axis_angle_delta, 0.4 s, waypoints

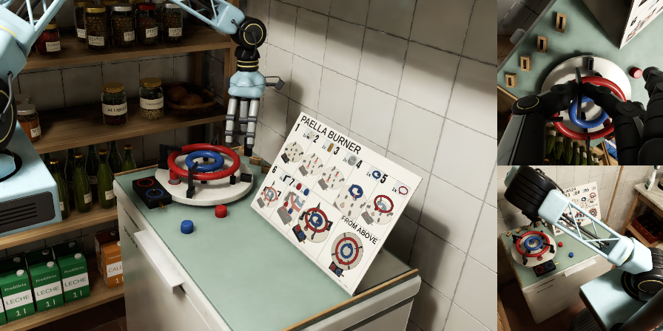R 780 197 1042, 0 -10 -99, -74 -67 7, 0, tips 0 -13 176, 30 97 176, 0 11 178, -30 95 176. Base. Camera 20 -906 1623, 51 73 -46, 83 -55 5

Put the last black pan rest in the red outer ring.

position: -1.2 -1.8 -3.0; rotation: -0.34 0.21 0.92 1.3; gripper: 0.1; thumb: 0.0 1.1 -0.5; index: 0.0 0.0 0.0; middle: 0.0 -1.7 -0.8; ring: 0.0 0.0 0.0
base: 0.0 0.0 0.0
